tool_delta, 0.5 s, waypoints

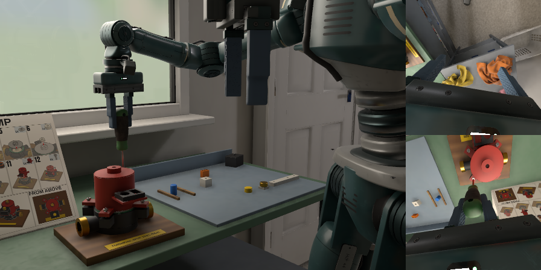R -200 136 964, 0 100 1, -74 1 -67, 31. L 47 28 467, 0 100 0, 13 0 -99, 110. Base. Camera 393, 0 17 99, 100 0 0

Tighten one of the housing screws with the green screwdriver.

R503502499500499361491 L500500500 B500500500
